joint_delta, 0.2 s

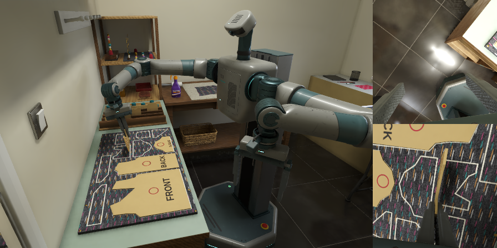R joints 93 32 -100 86 103 -87 -26, 630 -181 87, -19 3 -98, 96 -19 -19, 3. L joints 90 99 -79 132 -83 98 -112, 334 512 173, 0 0 -100, 57 -82 0, 128. Torso joints 660. Base. Camera 760 949 679, -35 -83 -44, -92 39 -1

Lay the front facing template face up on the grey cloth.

R483498496497488514498497 B500500500
